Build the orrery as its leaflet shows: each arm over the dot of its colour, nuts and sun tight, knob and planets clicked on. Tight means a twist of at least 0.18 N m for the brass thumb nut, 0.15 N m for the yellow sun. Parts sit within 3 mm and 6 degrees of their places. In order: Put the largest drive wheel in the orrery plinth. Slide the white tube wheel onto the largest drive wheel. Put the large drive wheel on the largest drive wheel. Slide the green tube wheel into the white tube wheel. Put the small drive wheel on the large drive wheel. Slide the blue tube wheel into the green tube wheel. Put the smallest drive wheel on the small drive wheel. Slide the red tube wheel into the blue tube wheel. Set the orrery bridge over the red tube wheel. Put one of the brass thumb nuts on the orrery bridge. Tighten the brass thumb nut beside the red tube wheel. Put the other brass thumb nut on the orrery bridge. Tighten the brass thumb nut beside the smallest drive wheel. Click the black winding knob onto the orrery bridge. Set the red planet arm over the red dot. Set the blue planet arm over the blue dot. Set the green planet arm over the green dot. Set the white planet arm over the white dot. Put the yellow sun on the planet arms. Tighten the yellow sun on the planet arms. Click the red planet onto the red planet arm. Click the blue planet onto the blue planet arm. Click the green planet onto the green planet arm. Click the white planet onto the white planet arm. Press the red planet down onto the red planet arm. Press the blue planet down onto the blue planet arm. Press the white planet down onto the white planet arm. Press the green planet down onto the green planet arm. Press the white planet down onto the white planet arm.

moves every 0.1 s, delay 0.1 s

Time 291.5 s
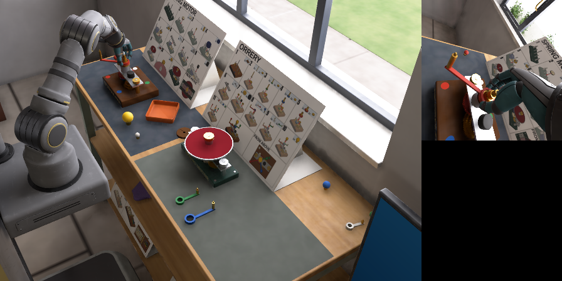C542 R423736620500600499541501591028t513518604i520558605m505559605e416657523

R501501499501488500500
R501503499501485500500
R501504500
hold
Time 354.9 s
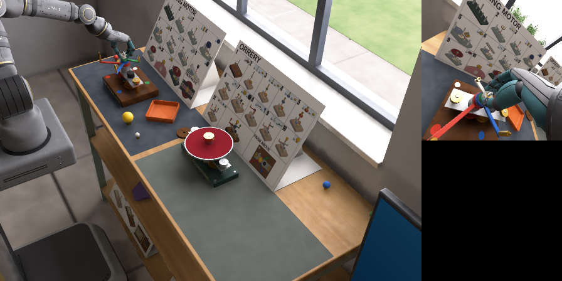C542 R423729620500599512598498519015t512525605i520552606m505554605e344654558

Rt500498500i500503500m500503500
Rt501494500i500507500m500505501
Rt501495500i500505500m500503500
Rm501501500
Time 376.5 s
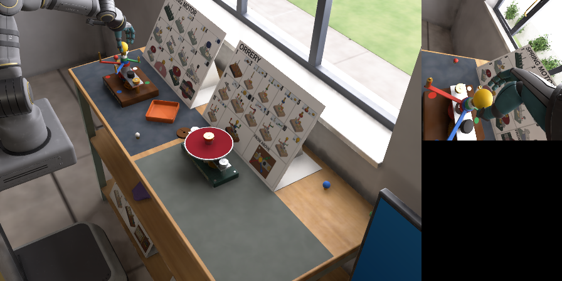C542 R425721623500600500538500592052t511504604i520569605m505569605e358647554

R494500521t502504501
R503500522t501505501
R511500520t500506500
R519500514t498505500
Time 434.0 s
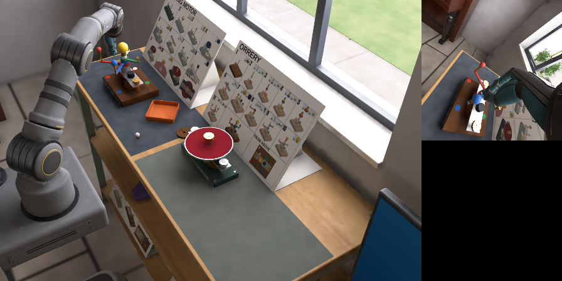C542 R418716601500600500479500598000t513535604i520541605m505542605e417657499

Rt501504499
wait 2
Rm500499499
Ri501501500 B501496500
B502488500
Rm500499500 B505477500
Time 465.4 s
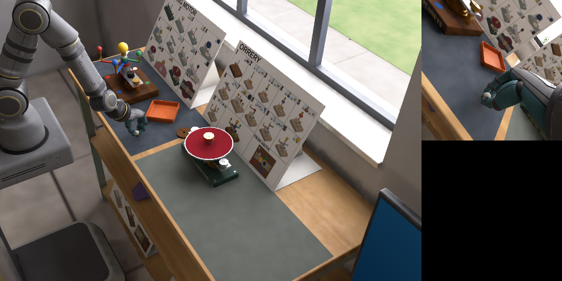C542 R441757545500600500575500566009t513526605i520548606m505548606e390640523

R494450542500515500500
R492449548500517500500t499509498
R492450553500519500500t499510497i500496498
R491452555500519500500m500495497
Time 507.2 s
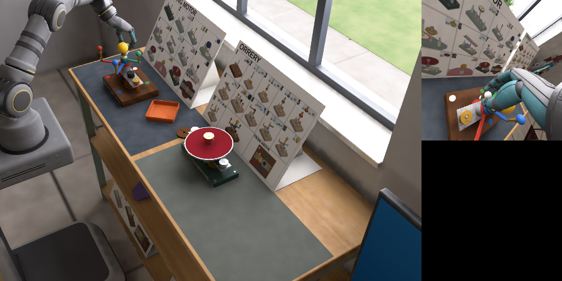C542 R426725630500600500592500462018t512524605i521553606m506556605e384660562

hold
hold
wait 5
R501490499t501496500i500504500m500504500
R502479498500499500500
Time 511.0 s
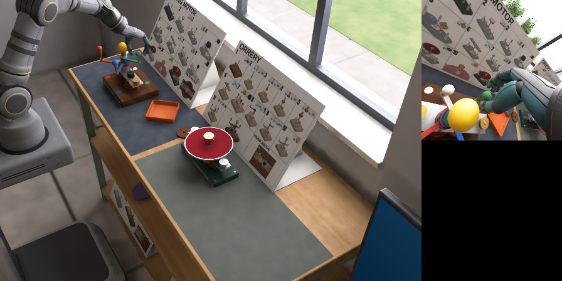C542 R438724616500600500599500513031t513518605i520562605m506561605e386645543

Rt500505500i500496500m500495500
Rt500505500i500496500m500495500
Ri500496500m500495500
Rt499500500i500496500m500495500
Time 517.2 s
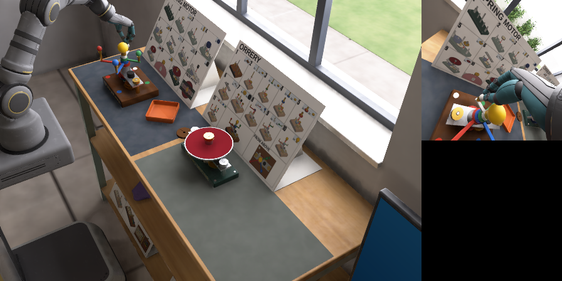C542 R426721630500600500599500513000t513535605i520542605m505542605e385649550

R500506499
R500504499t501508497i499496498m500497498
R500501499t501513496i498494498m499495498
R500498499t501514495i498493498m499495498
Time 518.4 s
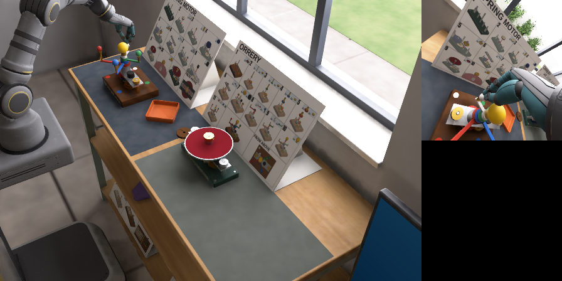C542 R426720630500600500599500512000t513536604i520541605m505541605e385649550

Rt501510496i499495498m500496498
Rt500503499i500498499m500499499
Rt500502499i500499499m499500500
R501499499t500502499
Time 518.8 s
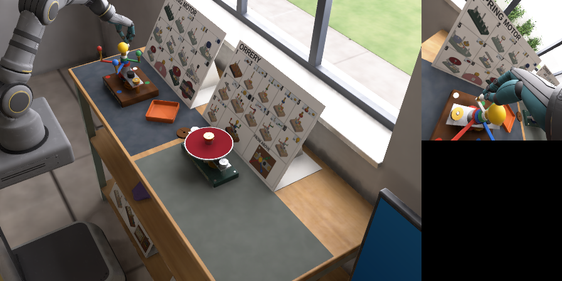C542 R426720630500600500599500513000t513537604i521541605m506541605e384649551

R502494496t500499500i500502501m500503501
R505487491t500490500i500510501m500511501
R509477484t500483500i500516500m500515500
R513468476t500484500i500515500m500516499
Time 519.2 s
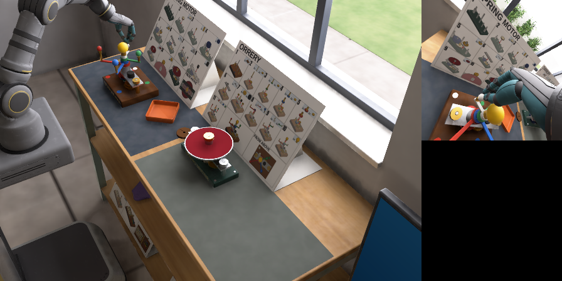C542 R426719629500600500599500513000t513534604i521545606m505545606e384648550

R516462471i499510499
R518460467m501505500
R516466470
R513473475i500501500
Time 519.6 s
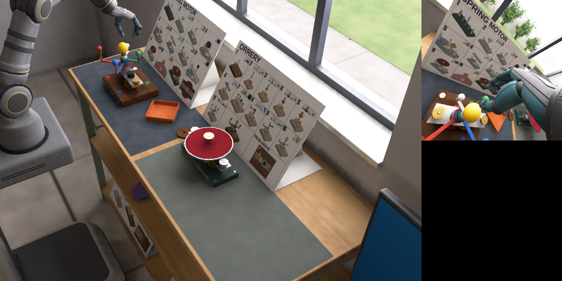C542 R430709621500600500599500513029t513519604i520559605m505560605e382643542

R509484484
hold
hold
hold
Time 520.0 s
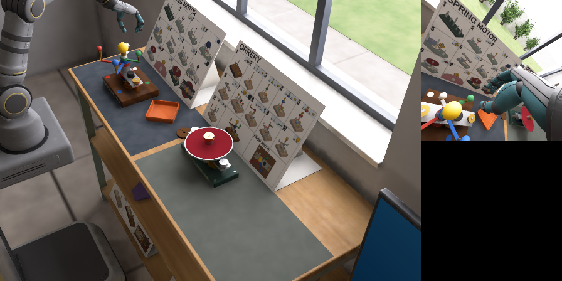C542 R434702615500600500599500513030t513518604i520560605m506561605e380640537

R501499499
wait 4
R492497494t500495500i500505500m500505500
R481494488t500489500i500511500m500511500
R467490480t500485500i500515500m500515500
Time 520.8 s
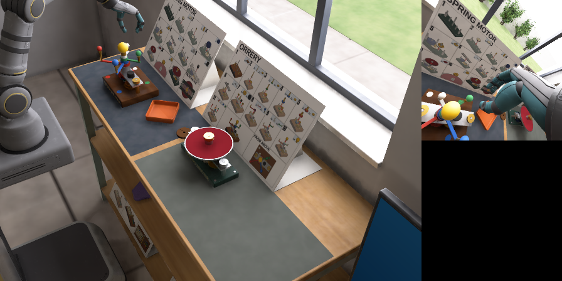C542 R434701615500600500599500513032t513517604i520561605m506562605e380639536

R458487474t500485500i500515500m500515500
R452486471i500510500
R451485470t500494500
R455487473
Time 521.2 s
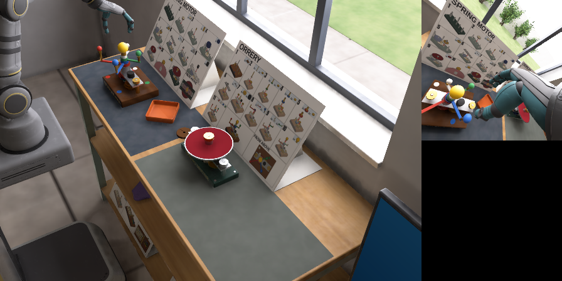C542 R422698608501600500599499513066t513500604i520579605m506579605e371635529

R464489478
R477493485
hold
hold
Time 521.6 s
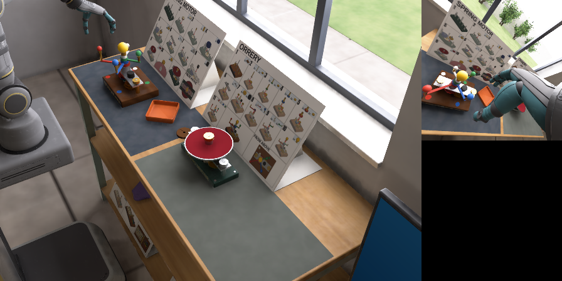C542 R409694600501600500599499513070t513498604i520580605m506581605e360633520

hold
hold
hold
hold
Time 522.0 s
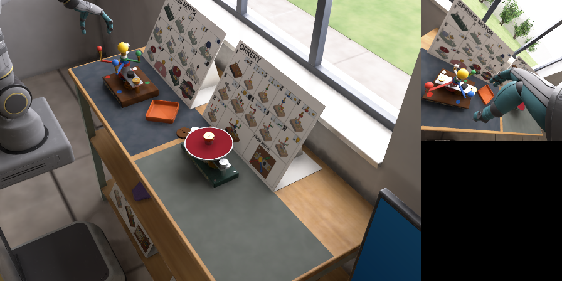C542 R408694599500600500599500513070t513498604i520580605m506581605e359633520

hold
hold
hold
hold
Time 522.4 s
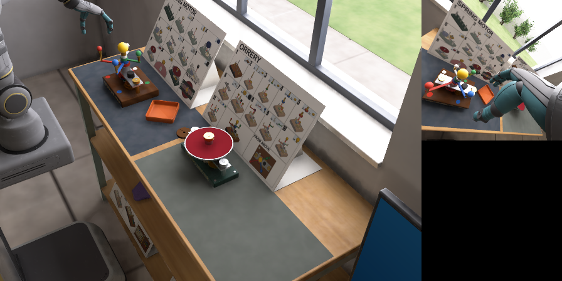C542 R408694599500600500599500513070t513498604i520580605m506581605e359633520

done
